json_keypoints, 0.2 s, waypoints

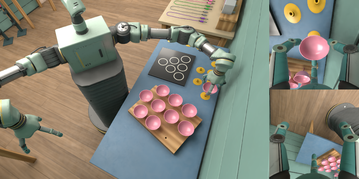R 437 -329 289, 0 0 -100, -57 82 0, 142, tips 0 -82 147, 71 41 147, -71 41 147. L 477 595 105, 1 0 -100, 37 93 1, 79, tips 0 48 146, 41 -23 146, -41 -23 146. Base. Camera 808 15 952, -52 15 -84, 39 92 -8
{"right": {"points": [437.1, -328.7, 408.7, 483.6, -395.2, 288.8, 390.8, -262.3, 288.7], "thumb": [0.0, -81.8, 146.7], "index": [70.7, 40.8, 146.7], "middle": [-70.7, 40.8, 146.7]}, "left": {"points": [475.6, 594.4, 224.7, 495.4, 640.6, 105.1, 459.2, 548.9, 104.3], "thumb": [0.0, 48.1, 146.3], "index": [41.0, -23.1, 146.1], "middle": [-40.7, -22.9, 146.1]}, "base": [0.0, 0.0, 0.000]}

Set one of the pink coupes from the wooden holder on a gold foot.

{"right": {"points": [437.0, -328.3, 408.7, 483.5, -395.2, 289.0, 390.8, -262.2, 288.5]}, "left": {"points": [475.5, 594.4, 216.7, 492.7, 633.8, 97.0, 461.9, 555.6, 96.4], "thumb": [0.0, 41.6, 145.8], "index": [33.0, -17.6, 145.6], "middle": [-32.7, -18.4, 145.6]}, "base": [-0.3, 0.1, 0.000]}
